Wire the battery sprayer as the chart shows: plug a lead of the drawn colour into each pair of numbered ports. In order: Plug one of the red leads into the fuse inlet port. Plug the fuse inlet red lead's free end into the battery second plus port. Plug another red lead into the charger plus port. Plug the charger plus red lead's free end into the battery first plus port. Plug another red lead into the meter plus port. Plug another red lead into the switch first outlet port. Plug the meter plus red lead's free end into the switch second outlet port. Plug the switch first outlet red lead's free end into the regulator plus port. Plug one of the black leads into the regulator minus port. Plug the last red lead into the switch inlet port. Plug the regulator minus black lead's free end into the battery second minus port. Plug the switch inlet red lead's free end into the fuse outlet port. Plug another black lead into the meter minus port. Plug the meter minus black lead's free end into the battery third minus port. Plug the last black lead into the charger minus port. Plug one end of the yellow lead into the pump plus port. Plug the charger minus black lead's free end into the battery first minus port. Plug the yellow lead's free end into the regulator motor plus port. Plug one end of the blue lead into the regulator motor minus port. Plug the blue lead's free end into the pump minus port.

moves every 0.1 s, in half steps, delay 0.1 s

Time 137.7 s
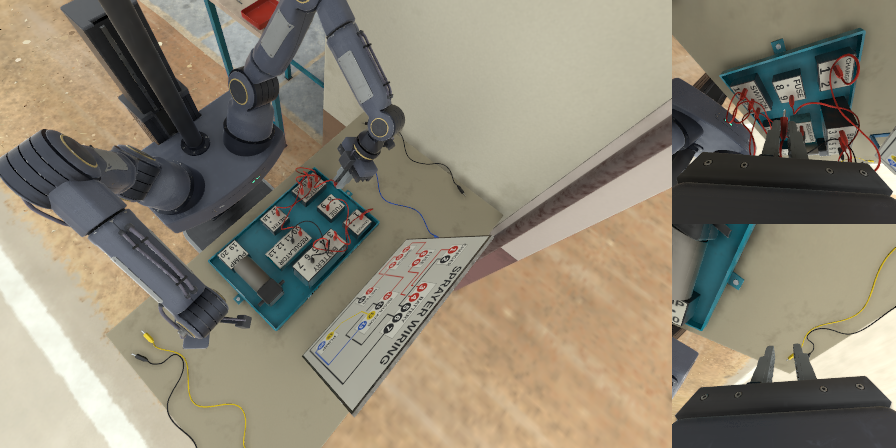C568 R425707263460592500499500400026e404611309 L511702357454586477545500411010e498610422

R447514475503526526500 L498540501488488523500
R445514476503526526500 L498540501487490521500
R444516474505528525500 L498544501490492515500
R445514476505526525500 L498544501493494508500e529526486
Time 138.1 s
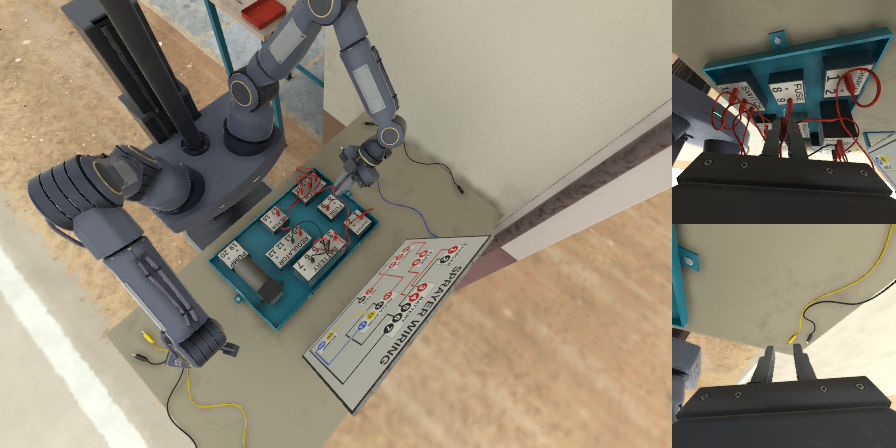C568 R414711257444582512479500402026e411618302 L511711357444575466552500414010e506616422

R454512480504518519500 L498536501498498504500
R463508484504512511500 L498526504
R477504492503506505500 L499512503
hold
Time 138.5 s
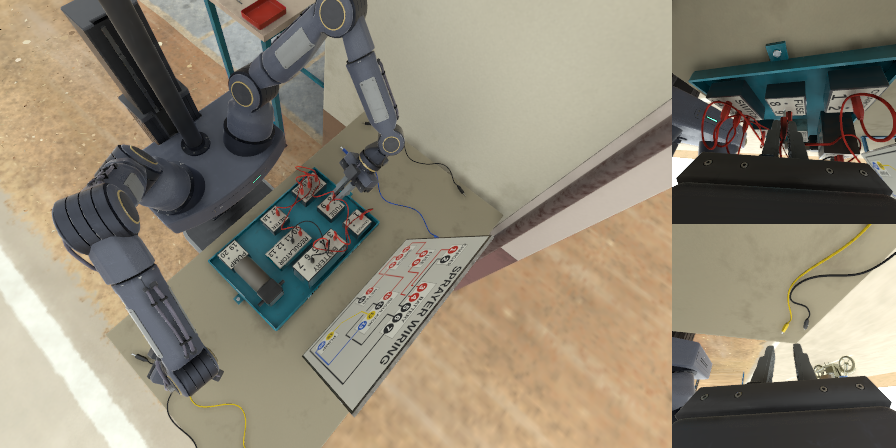C568 R405713253438575523466500406026e413624297 L511718357442573464553500415010e509619420

R499498503498500501500
hold
R500498500500500500500
R498500501
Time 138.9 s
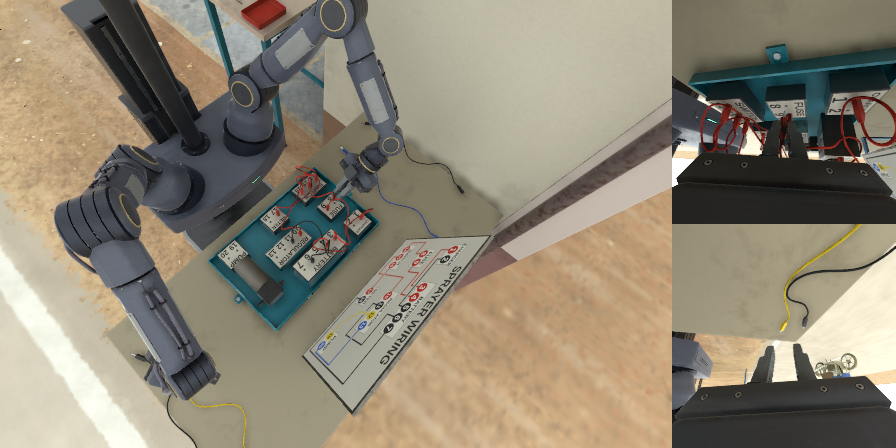C568 R405713253437574522466500406026e413624297 L511718357442573464553500415010e509619420

R496502500 L498500501
R486508496502500503500 L500502500498500501500
R472518491504500507500 L502504499498500504500
R455530482506502515500 L502506499
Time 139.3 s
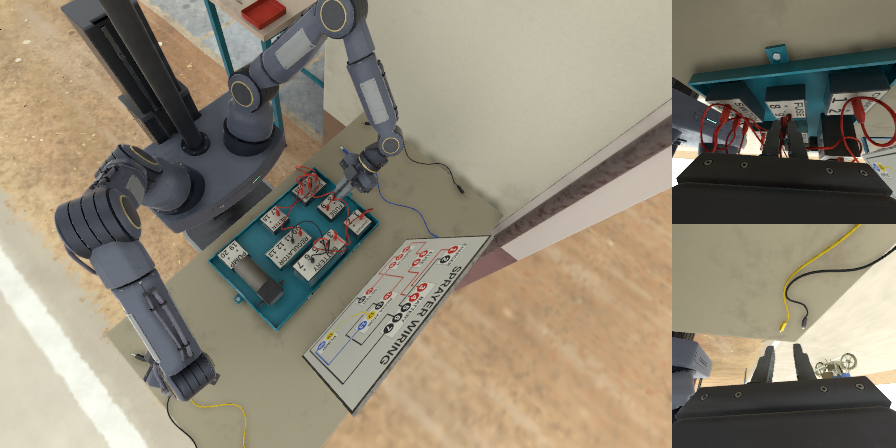C568 R403714252436573523466500406026e414626295 L512718357442573463553500415010e510620420

R441540476508502523500 L498508501
R436550476510502526500 L498508501
R441552481509502525500 L498508501
R459544489505500518500 L498508501
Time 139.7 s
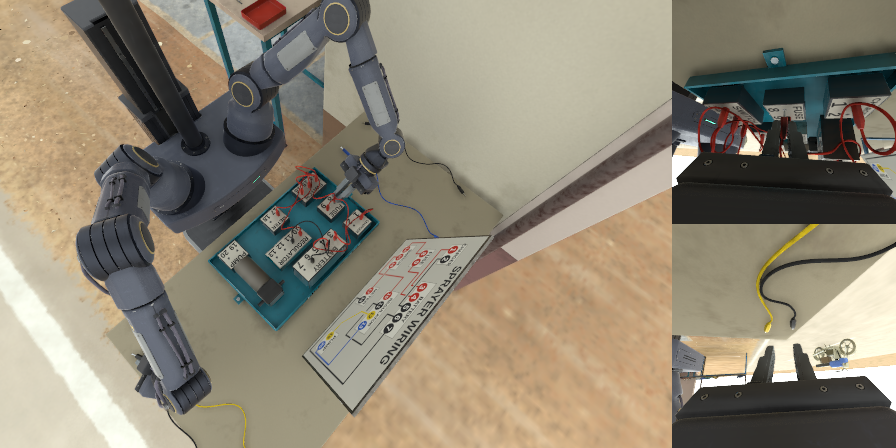C568 R392724247426560529464501407026e417639286 L512720356441572463553500415010e511621419

R477536497503500510500 L498510501
R491520500
R497506502
hold
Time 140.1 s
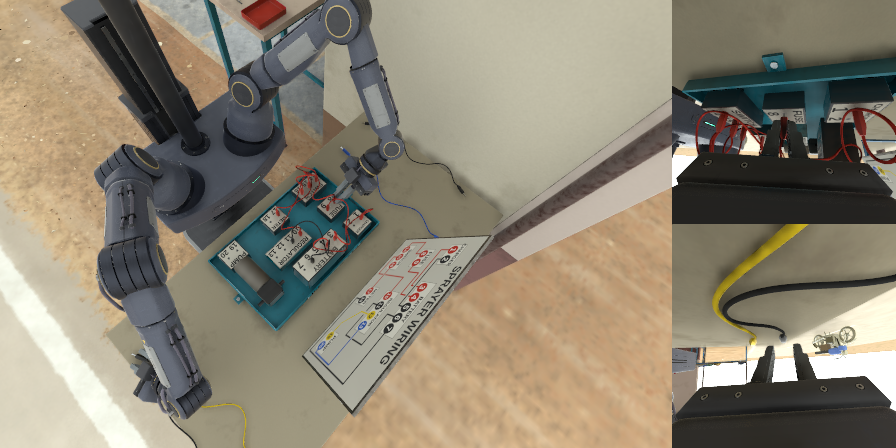C568 R387730246422554531464501407026e418645284 L512722356441572463553500415010e512622419

hold
R497506502498500501500 L498510501
R495514503498502501500 L498520501501500497500
R495516503 L498524501
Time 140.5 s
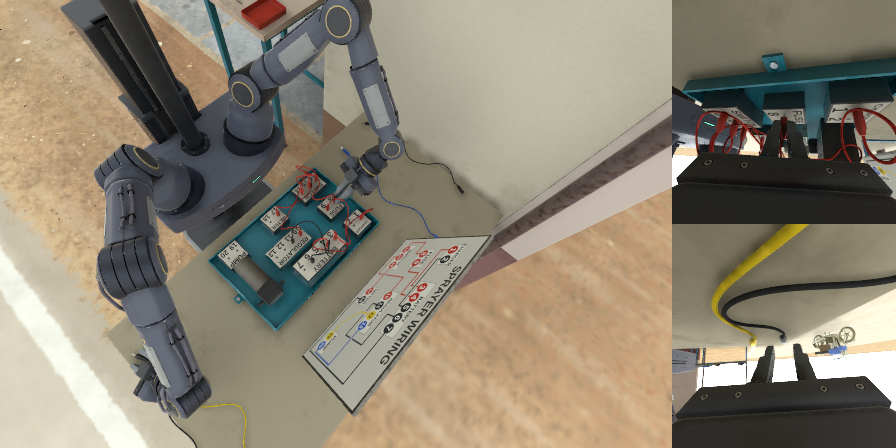C568 R387731246422554530464500407026e419646283 L512722357440571463553500415010e513622419

R497514499 L498530501
hold
hold
R501498502
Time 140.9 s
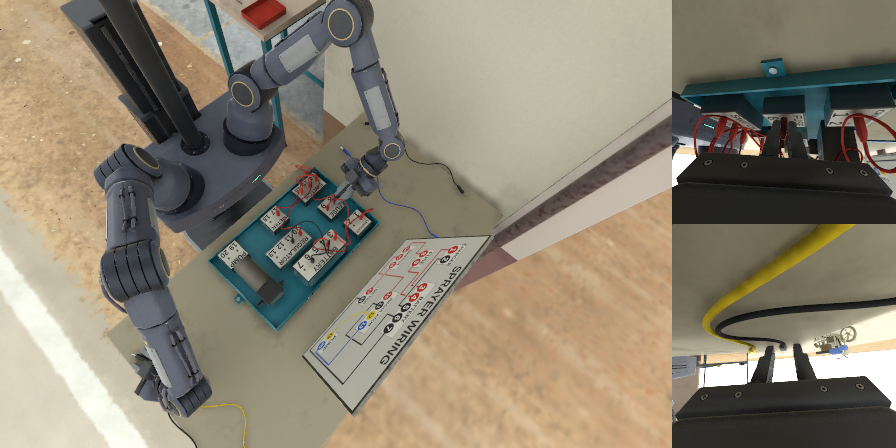C568 R386734246422554531463500407026e419647283 L512723357440571463553500415010e514623418

R501498502500500500474
L497522499
hold
hold
hold
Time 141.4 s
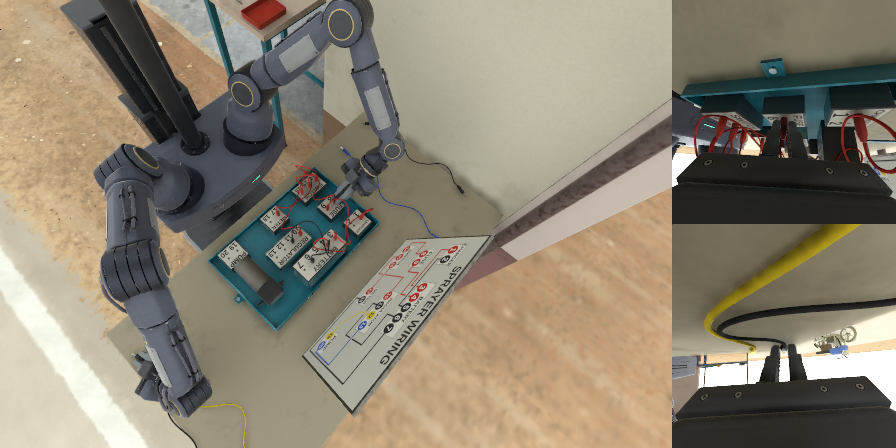C568 R387734246422554531463500407010e419647283 L512723357440571463552500415010e514624418

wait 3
L497516499
L496504500
L496498500
hold
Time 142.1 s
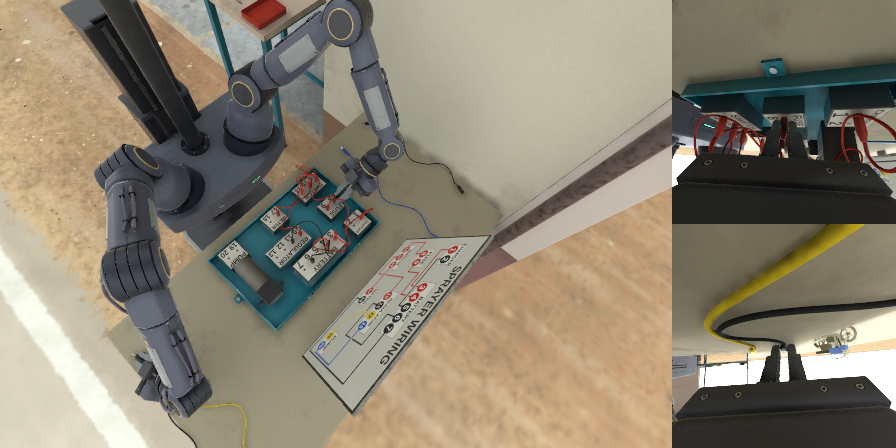C568 R387734246422554531463500407010e419647283 L512723357441572463553500415010e513623419

hold
L497498499500500500510
L497498499500500500507
hold
hold
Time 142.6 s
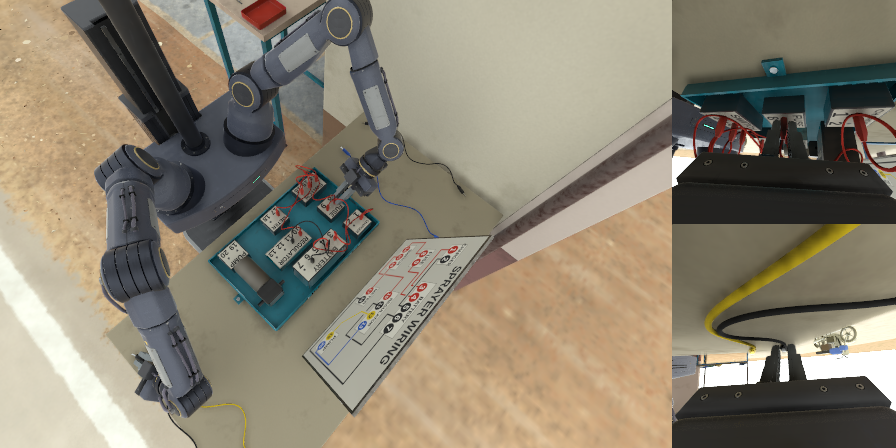C568 R387733246422554531463500407010e419647283 L512723357442572464553500415010e512622418

hold
hold
R498496501 L499498503
R498480501499500498500 L503484505
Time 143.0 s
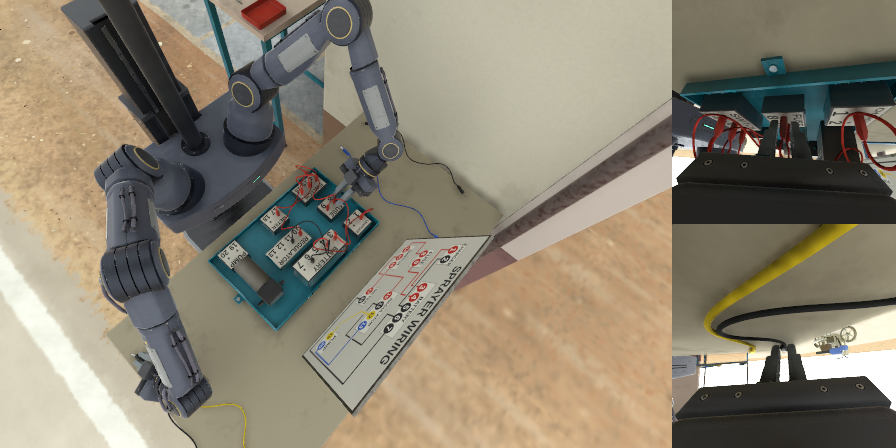C568 R387733246422554531463500407010e419647283 L512723356442572464553500415017e512622418

R501462502498500497500 L509466508
R505442502495500487500 L517444513503504494500
R508432502492500477500 L521432516507510489500
R513428502488498470500 L527422519510516481500
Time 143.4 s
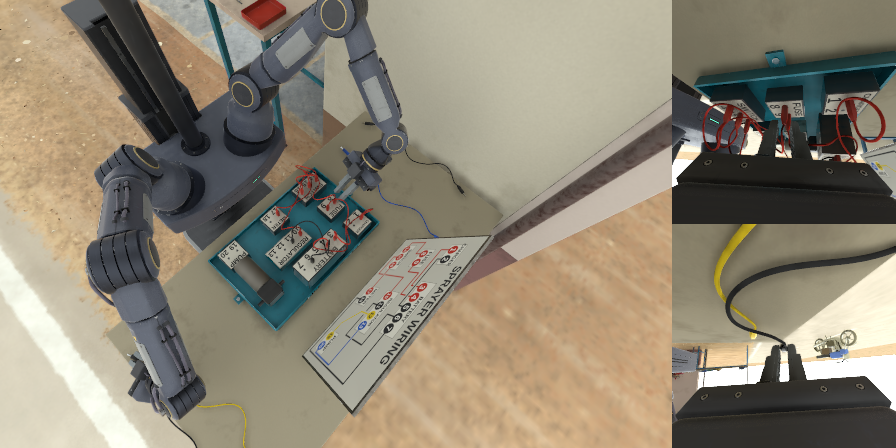C568 R388723246427562529463500407010e414635287 L515713359443576467550500414017e507617421

R517428502486498467500 L534422524511520475500
R520424503487500464500 L546432533512522473500
R522414502486500462500 L559444543514522472507
R524410502486498462500 L567466549512522473500
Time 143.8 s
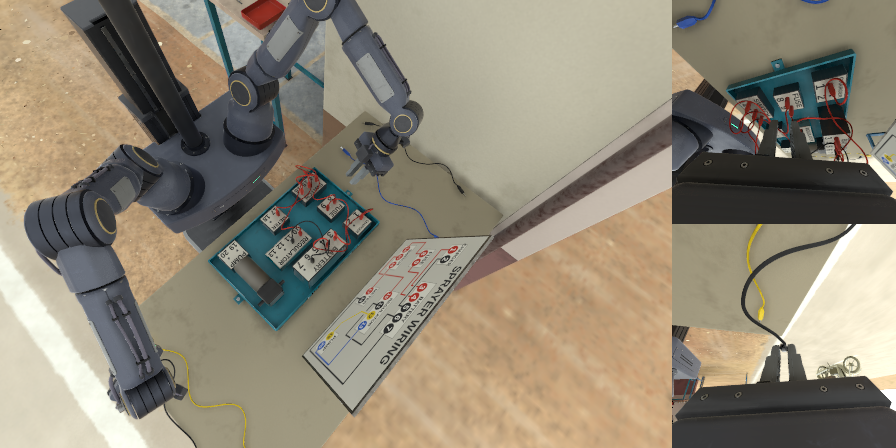C568 R392706246446581520464499407010e401618298 L525698365455588482537500407017e500611424

R526406501486498462500 L572484551511522471500
R524404502488498463500 L576492553508522470500
R524404502488498463500 L574494554508522470500
R524404502487498464500 L574498554506522469500
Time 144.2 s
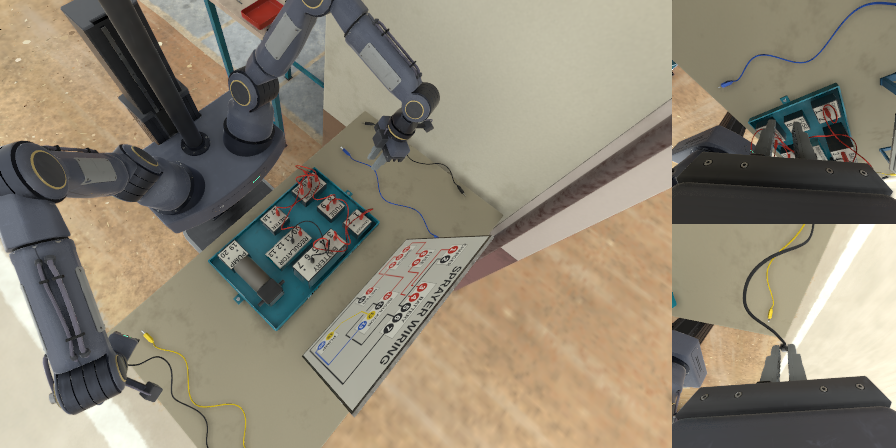C568 R397686247470595511466500406010e387607310 L541696376473596494521500402024e499610425

R523404501487498464500 L574500554506522469500
R524406502488498463500 L574502554503522469500
R526404501487500461500 L573504553503522469500
R524404502486500462500 L571516552502522467500
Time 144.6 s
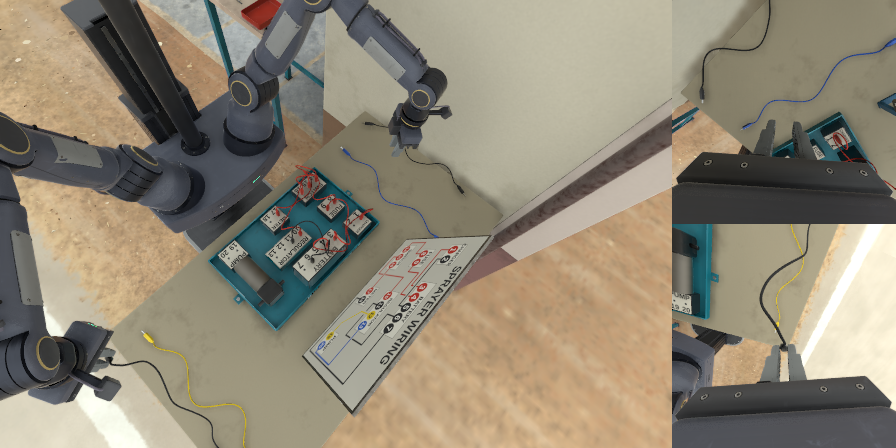C568 R403666247496600501467500406010e376603319 L557696387495600500505500400024e498610428

R524404502487498464500 L562534545500522468500e498498508
R524406502488498463500 L548558537498522469500
R524406502487498461500 L535574526498522469500
R521408504487496461500 L527580519497522470500
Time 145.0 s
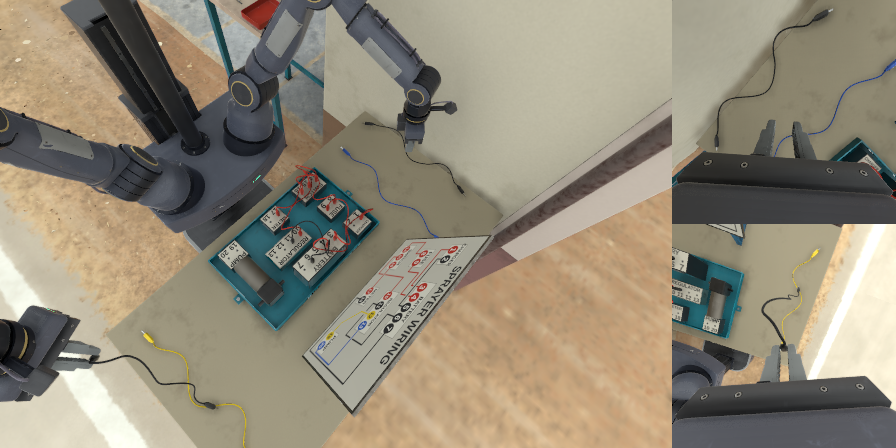C568 R408646247523597492468500405010e369602325 L568707395517598498489500401024e498610429

R517414506488494463500 L523574517494520473500
R508430514489490465500 L517558513495514480500
R496450525490484466500 L510540510498508488500
R475492542494476473500 L503520505
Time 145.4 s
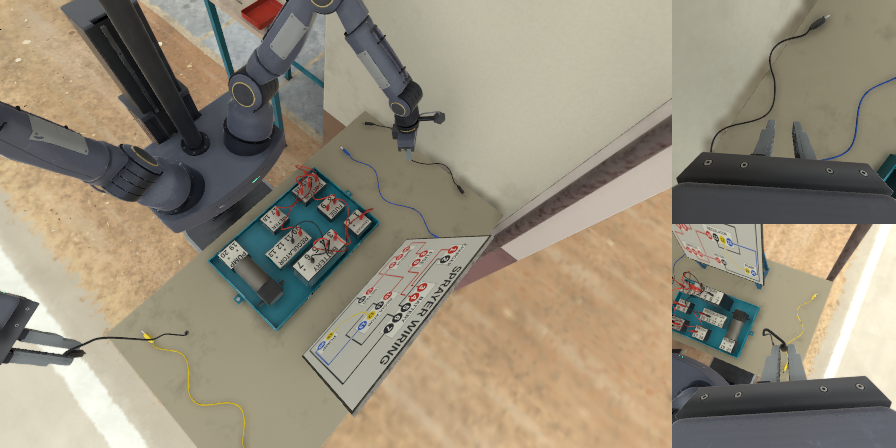C568 R410631250548587487475500403010e363601330 L572720398531595493478500403024e502613430

R462532554496468481500 L499506503499500498500
R463562565500464491500
R473576570501462497500
R498580577500460500500
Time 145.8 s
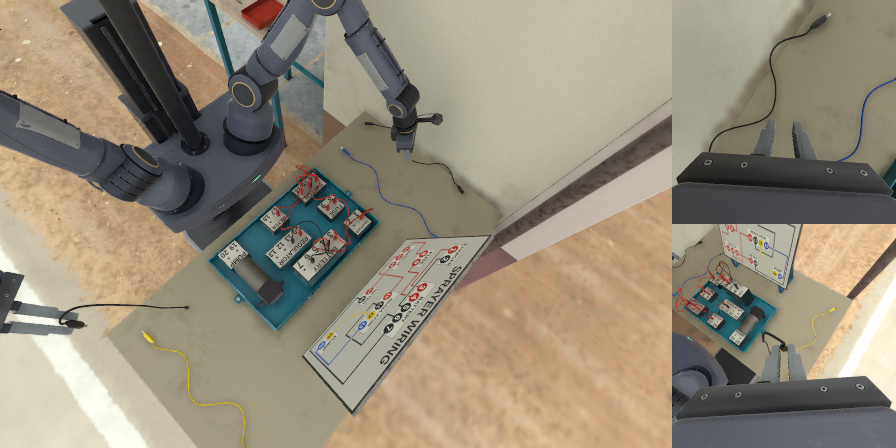C568 R404642263558582500500499400010e355601339 L572721398532594493478500403024e502613430

R519576579500462500500
R539574581499464503500
R550568580499466503500
R558564578501468502500
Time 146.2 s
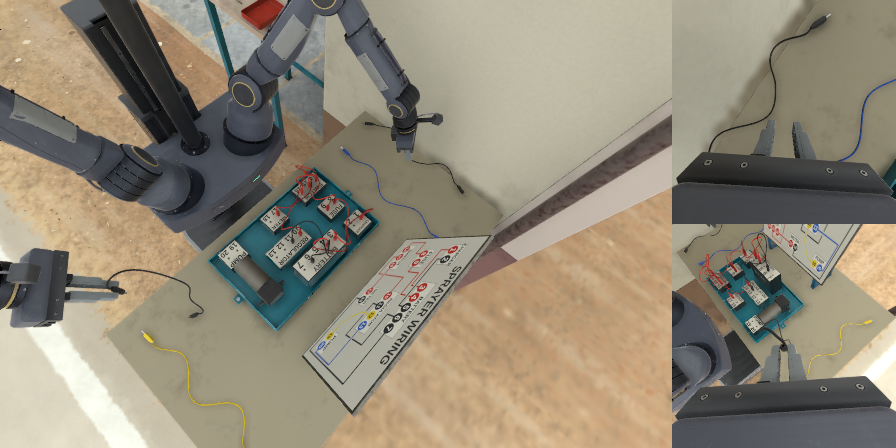C568 R411658279555582514526499404010e351603343 L572721398532594493478500403024e502613430

R559562577501470502500
R561560576498470501500
R562560577498470501500
R563560575500470500500
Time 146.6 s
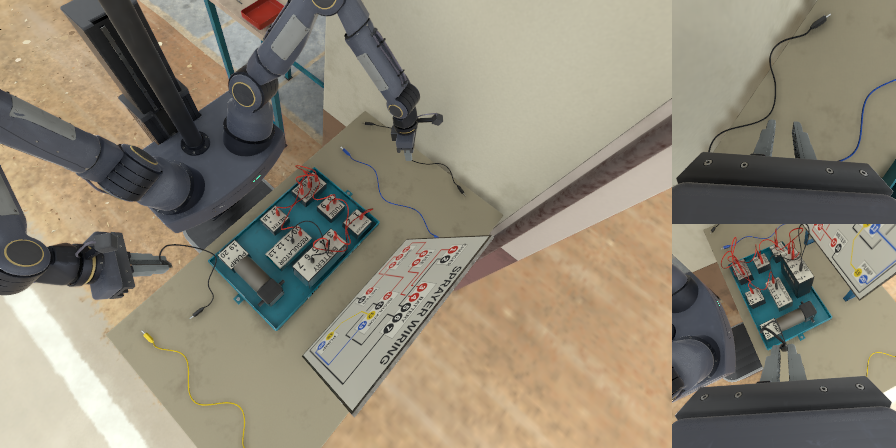C568 R424671295550583526547499412010e351603341 L572721398532594493478500403024e502613430

R562560573500470500500
R562560573500470500500
R561558571500472500500
R563560575498470501500
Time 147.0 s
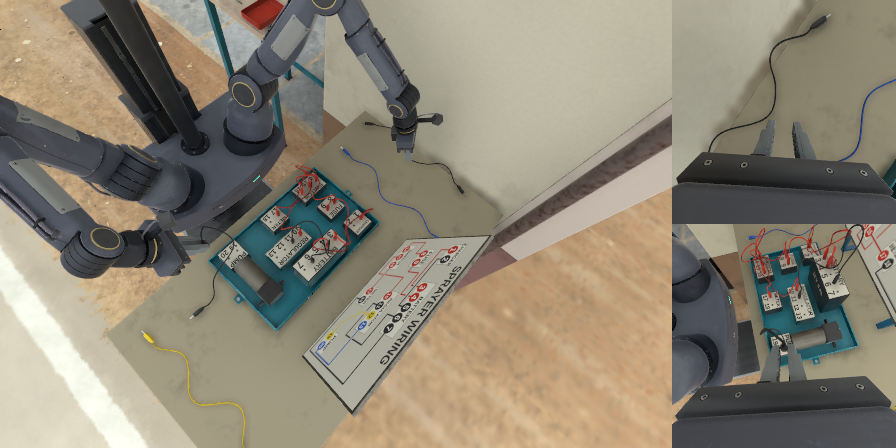C568 R438684310542583536565500424010e359601334 L572721398532594493478500403024e502613430

R562558573498472501500
R562558573500472500500
R560556570499472498500
R561558571499472498500
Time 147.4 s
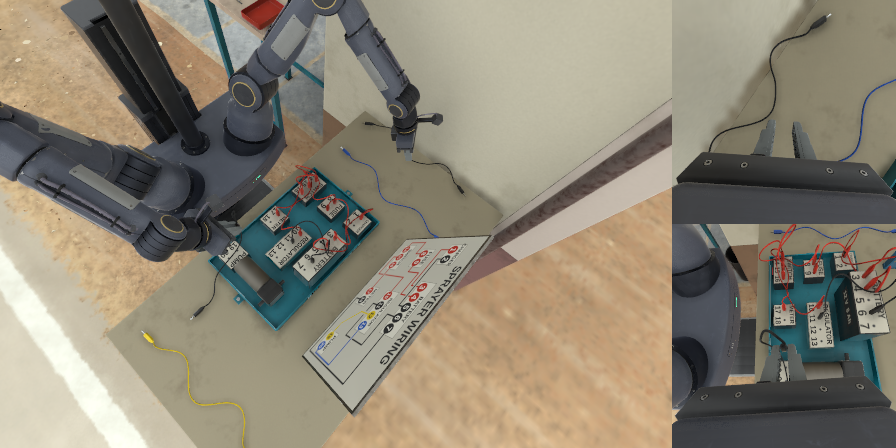C568 R451697325533584543580500440010e374601324 L572721398532594493478500403024e502613430

R559562568500474500500e605510466
R547568554500480500500
R533572539499488498500
R520560523499494498500
